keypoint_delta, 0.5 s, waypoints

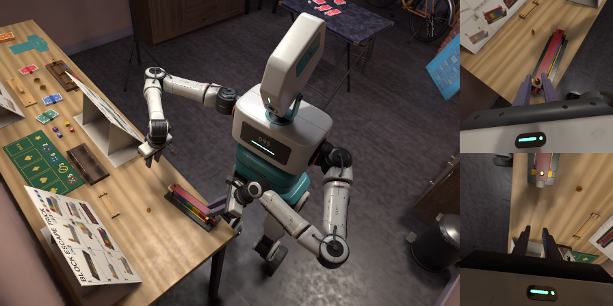R -233 1059 834, -20 96 18, -66 0 -75, 32. L 16 1095 637, -62 78 9, 14 0 99, 27. Base. Camera 1192, 6 76 65, 100 -8 0

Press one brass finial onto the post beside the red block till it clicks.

R500500500502501500501501500 L500478500500500501500500501 B500500500
